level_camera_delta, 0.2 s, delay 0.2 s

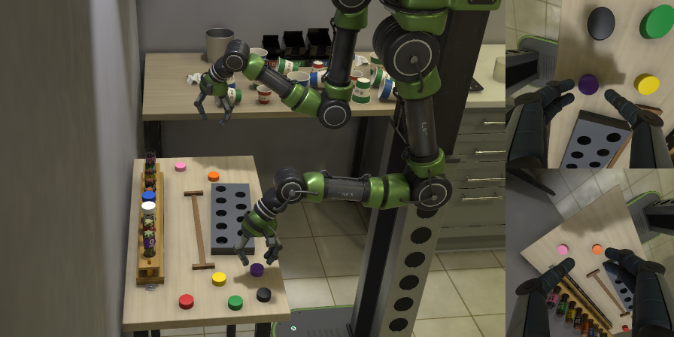R -83 911 1687, 0 100 0, 95 0 -32, 43, tips 0 -31 146, 12 30 146, -12 30 146. L 59 1054 1190, 0 100 0, -96 0 -28, 44, tips 0 31 146, 12 -30 147, -12 -30 147. Base. Camera 1984, 2 54 84, 100 -4 0

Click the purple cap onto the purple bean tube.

R500500500500500500501t500500500i500500500m500500500 L500504501500500500501t500500500i500500500m500500500 B500500500
